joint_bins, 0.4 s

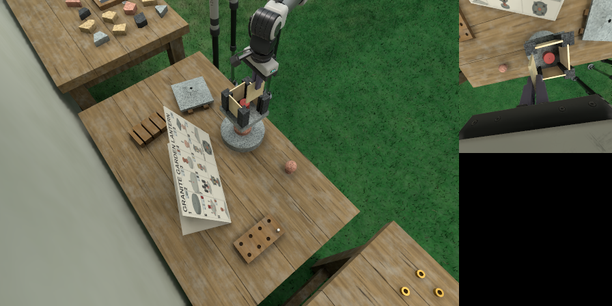R joints -76 113 85 81 -113 -97 21, 713 290 373, 1 -1 -100, -49 -87 1, 5. Torso joints 631. Base. Camera 1306 448 1042, -42 -18 -89, -40 92 0

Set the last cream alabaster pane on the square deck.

127 124 129 131 131 131 127 0 128 128 128 128
